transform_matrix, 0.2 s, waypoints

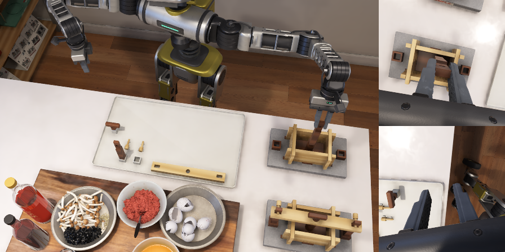R 351 -260 222, 0 0 -100, -84 -54 0, 34. L 249 652 274, 33 9 -94, 28 -96 1, 19. Base. Camera 1036 612 1432, -44 -27 -86, -46 89 -4
right matrix: 0.541 -0.841 0.003 0.351 -0.841 -0.541 -0.001 -0.260 0.002 -0.002 -1.000 0.222; gripper: 0.034
left matrix: 0.902 0.278 0.330 0.249 0.263 -0.960 0.090 0.652 0.342 0.006 -0.940 0.274; gripper: 0.019
base: 0.000 0.000 0.000

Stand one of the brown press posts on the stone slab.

right matrix: 0.541 -0.841 0.002 0.351 -0.841 -0.541 -0.002 -0.260 0.003 -0.001 -1.000 0.223
left matrix: 0.902 0.280 0.328 0.224 0.263 -0.960 0.096 0.702 0.342 0.000 -0.940 0.275; gripper: 0.000
